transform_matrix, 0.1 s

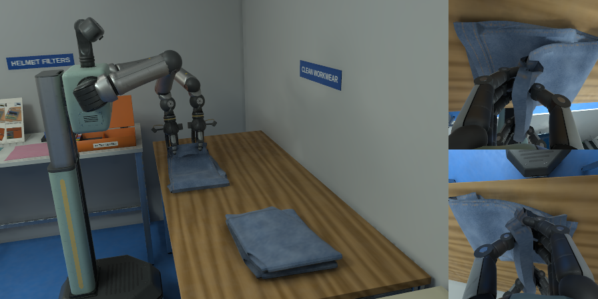R 400 8 918, 3 -18 -98, -4 98 -18, 11, tips 0 -13 143, 23 8 145, 0 15 147, -23 10 146. L 529 16 918, -4 -17 -98, 4 -98 17, 10, tips 0 10 143, 23 -12 145, 0 -18 147, -23 -12 145. Base. Camera 258 -1925 1558, 19 93 -32, 98 -22 -5
right matrix: -0.999 -0.038 0.030 0.400 -0.043 0.983 -0.178 0.008 -0.023 -0.179 -0.984 0.918; gripper: 0.011; thumb: 0.000 -0.013 0.143; index: 0.023 0.008 0.145; middle: 0.000 0.015 0.147; ring: -0.023 0.010 0.146
left matrix: 0.998 0.044 -0.043 0.529 0.036 -0.985 -0.170 0.016 -0.050 0.169 -0.984 0.918; gripper: 0.010; thumb: 0.000 0.010 0.143; index: 0.023 -0.012 0.145; middle: 0.000 -0.018 0.147; ring: -0.023 -0.012 0.145
base: 0.000 0.000 0.000

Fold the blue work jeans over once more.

right matrix: -0.999 -0.038 0.029 0.401 -0.043 0.983 -0.179 -0.007 -0.022 -0.180 -0.983 0.918; gripper: 0.000; thumb: 0.000 0.003 0.135; index: 0.023 0.001 0.142; middle: 0.000 0.003 0.142; ring: -0.023 0.001 0.142
left matrix: 0.998 0.044 -0.044 0.530 0.036 -0.984 -0.172 0.001 -0.050 0.170 -0.984 0.918; gripper: 0.000; thumb: 0.000 -0.005 0.135; index: 0.023 -0.004 0.142; middle: 0.000 -0.005 0.142; ring: -0.023 -0.005 0.143
base: 0.000 0.014 0.000
